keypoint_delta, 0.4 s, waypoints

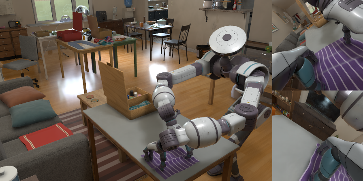R 244 896 1163, 0 100 0, 59 0 -81, 86, tips 21 4 153, 30 112 154, 6 107 154. L 85 895 1066, -1 100 0, 58 1 -81, 82, tips 21 -7 153, 30 -110 154, 6 -109 154. Base. Camera 915, -1 40 92, 100 3 0

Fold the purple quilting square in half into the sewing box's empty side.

R500503500495499506504499493i500504499m500510500 L498503501509499490496500509t501505500i500497500m500489500 B500500500
